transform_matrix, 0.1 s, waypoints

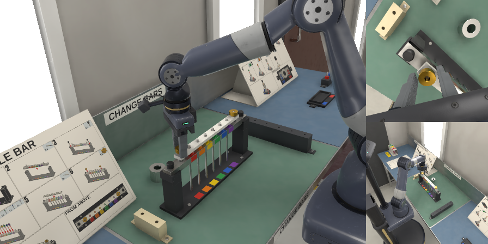R 482 242 184, 1 0 -100, 86 -51 1, 36. Base. Camera -71 863 712, 58 -67 -47, -77 -63 -6
matrix: 0.509 0.861 0.006 0.482 0.861 -0.509 -0.002 0.242 0.001 0.007 -1.000 0.184; gripper: 0.036
base: 0.000 0.000 0.000

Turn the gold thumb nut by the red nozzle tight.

matrix: -0.140 0.990 0.006 0.482 0.990 0.140 0.000 0.242 0.000 0.006 -1.000 0.185; gripper: 0.037
